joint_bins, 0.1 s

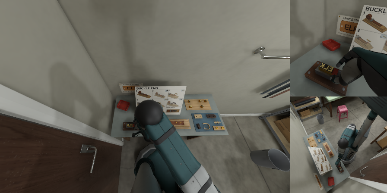R joints -91 60 130 -58 45, 16 449 66, -44 29 -85, 55 83 1, 18, tips 15 24 124, 16 69 125, 7 44 74. Torso joints 749. Base. Head 55 60. Camera -22 228 904, 29 41 -87, 82 -57 0

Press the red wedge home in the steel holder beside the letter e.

128 128 128 128 128 46 128 128 128 128 128 128 128 128 128 128 128 128 128 128 128
